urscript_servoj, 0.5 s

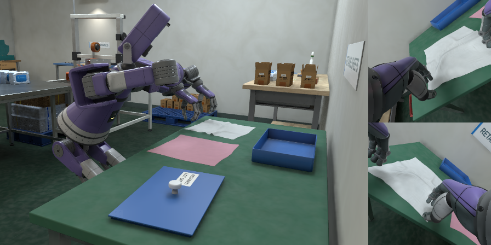R joints 140 -1 -93 118 68 -100 118, 397 123 53, 1 0 -100, 100 0 1, 27, tips 15 26 124, 21 68 126, 4 68 125, -12 69 121. L joints 22 72 32 142 67 -86 40, 412 314 53, 0 0 -100, -100 1 0, 28, tips 15 -25 124, 21 -69 125, 4 -69 125, -13 -69 122. Torso joints 247. Base. Camera 933 -1225 386, -38 90 -24, 92 39 3
servoj([2.4501, -0.0241, -1.6156, 2.0578, 1.1835, -1.7389, 2.0587]) # right
rq_move(182) # right
set_thumb([0.015, 0.026, 0.124]) # right
set_index([0.021, 0.068, 0.126]) # right
set_middle([0.004, 0.068, 0.125]) # right
set_ring([-0.012, 0.069, 0.121]) # right
servoj([0.3893, 1.2622, 0.5642, 2.4712, 1.1736, -1.5016, 0.6948]) # left
rq_move(180) # left
set_thumb([0.015, -0.025, 0.124]) # left
set_index([0.021, -0.069, 0.125]) # left
set_middle([0.004, -0.069, 0.125]) # left
set_ring([-0.013, -0.069, 0.122]) # left
set_torso([0.247])
set_base([0.000, 0.000, 0.0000])

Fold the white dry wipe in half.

servoj([2.4394, 0.0219, -1.6520, 1.9279, 1.1389, -1.7256, 2.0059]) # right
rq_move(121) # right
set_thumb([0.015, 0.014, 0.124]) # right
set_index([0.021, 0.080, 0.126]) # right
set_middle([0.004, 0.079, 0.125]) # right
set_ring([-0.012, 0.080, 0.121]) # right
servoj([0.3370, 1.7394, 0.3369, 2.2577, 1.2501, -0.9634, 0.7748]) # left
rq_move(121) # left
set_thumb([0.015, -0.014, 0.124]) # left
set_index([0.021, -0.079, 0.125]) # left
set_middle([0.004, -0.079, 0.125]) # left
set_ring([-0.013, -0.080, 0.121]) # left
set_torso([0.249])
